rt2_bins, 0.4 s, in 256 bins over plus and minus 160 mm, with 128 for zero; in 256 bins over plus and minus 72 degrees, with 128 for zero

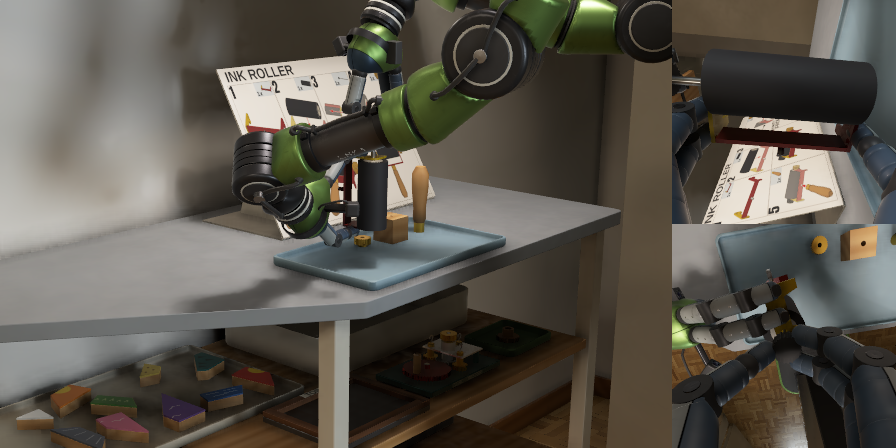R 529 137 208, 3 -4 -100, -6 -100 4, 10, tips 0 -14 144, 12 15 146, -12 11 146. L 560 146 114, 14 -99 -1, 1 1 -100, 102, tips 0 59 145, 12 -60 147, -12 -60 147. Base. Camera -484 1368 473, 64 -73 -25, -75 -66 1

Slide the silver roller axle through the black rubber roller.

0 128 128 120 128 128 128 254 128 128 128 128 128 128 128 128 128 128 128 128 128 128 128 79 128 128 128 128 128 128 128 128 128 128 128 128
